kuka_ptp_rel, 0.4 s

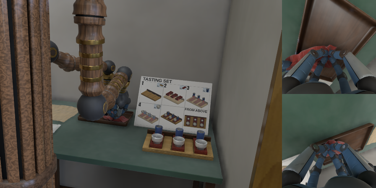R joints -10 -3 12 104 14 -83 -32, 603 -208 64, 31 21 -93, 81 45 37, 0, tips 0 -9 179, 13 3 179, -4 10 178, -13 -1 180. L joints -32 41 4 38 -3 -80 -80, 710 -129 32, 0 0 -100, 34 94 0, 7, tips 0 10 178, 11 -3 178, 0 -16 176, -13 -2 178. Torso joints 561. Base. Camera -776 -558 617, 95 14 -28, 17 -98 6

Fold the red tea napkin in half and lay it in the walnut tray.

L: PTP_REL {A1 -0.13, A2 -1.08, A3 -0.10, A4 4.36, A5 0.14, A6 -3.28, A7 0.00}
L: GRIP(0.0)
